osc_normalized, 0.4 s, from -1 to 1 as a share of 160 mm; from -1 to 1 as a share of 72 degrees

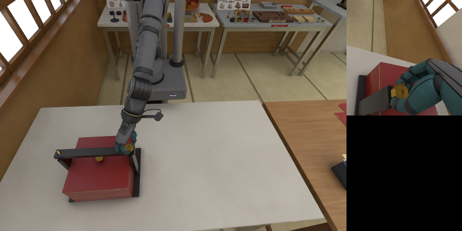R 530 -79 214, 0 3 -100, 74 -67 -2, 21, tips 13 21 104, 21 54 105, 5 56 105. Base. Camera 839 23 754, -63 9 -77, 10 99 4

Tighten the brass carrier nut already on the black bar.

[0.000, -0.003, 0.003, -0.006, -0.004, -0.660, 0.84, 0.000, 0.000, 0.000, -0.002, -0.006, -0.004, 0.004, -0.008, -0.010, 0.000, 0.000, 0.000]
